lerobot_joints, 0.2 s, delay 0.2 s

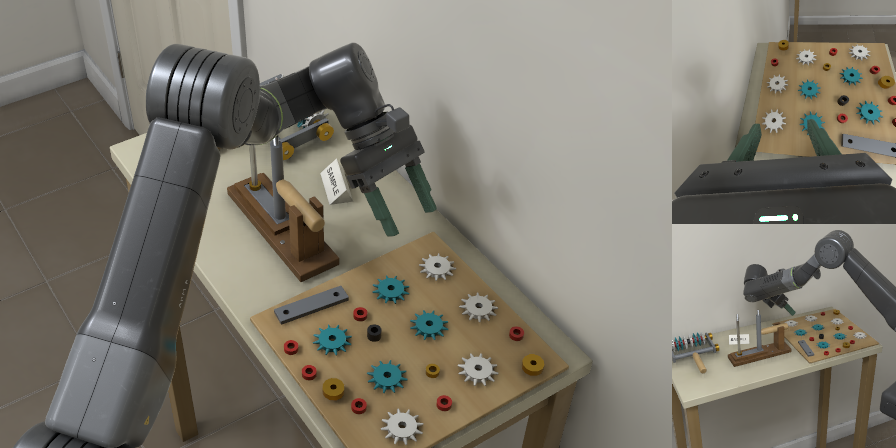R joints -17 63 53 -34 86 -51, 696 9 105, -14 -62 -77, -98 22 0, 66. Torso joints 492. Camera -207 -527 1102, 58 43 -70, 59 -80 0
{"j1.pos": -17.1, "j2.pos": 63.2, "j3.pos": 53.1, "j4.pos": -33.8, "j5.pos": 86.4, "j6.pos": -51.3, "grip.pos": 60, "t1.pos": 492.1}

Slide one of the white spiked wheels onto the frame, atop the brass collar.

{"j1.pos": -12.8, "j2.pos": 68.4, "j3.pos": 50.1, "j4.pos": -33.9, "j5.pos": 84.0, "j6.pos": -51.0, "grip.pos": 60, "t1.pos": 492.1}
